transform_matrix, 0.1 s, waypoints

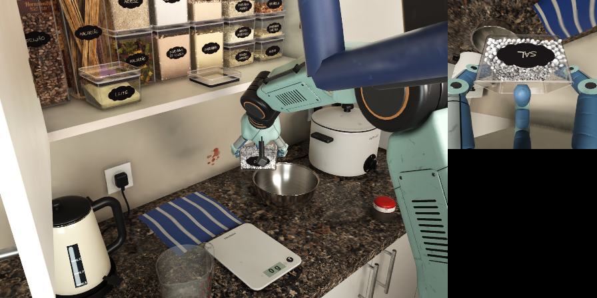R 627 -221 300, 54 -45 -71, 83 44 35, 78, tips 0 -59 146, 52 31 147, 19 -11 106. Camera -46 415 719, 71 -56 -43, -62 -78 -2
matrix: -0.152 0.828 0.539 0.627 0.778 0.437 -0.452 -0.221 -0.610 0.351 -0.711 0.300; gripper: 0.078; thumb: 0.000 -0.059 0.146; index: 0.052 0.031 0.147; middle: 0.019 -0.011 0.106

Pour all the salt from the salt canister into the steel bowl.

matrix: -0.047 0.880 0.472 0.647 0.791 0.321 -0.521 -0.302 -0.610 0.349 -0.711 0.250; gripper: 0.062; thumb: 0.000 -0.043 0.145; index: 0.036 0.014 0.146
